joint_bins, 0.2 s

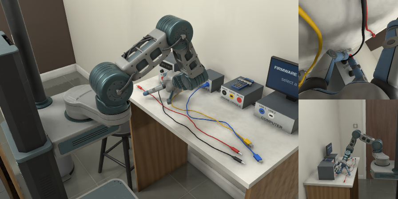R joints 74 -67 56 108 -58 -1 -84, 516 79 44, 25 82 -51, -6 54 84, 4, tips 0 -11 156, 124 0 137, 0 12 158, -125 0 137. Torso joints 580. Base. Camera -218 -859 701, 47 71 -53, 81 -58 -5

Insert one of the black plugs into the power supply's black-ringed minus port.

128 128 128 128 128 128 128 38 128 105 134 128 128 128 128 165 152 128 128 128 128 128 128 128
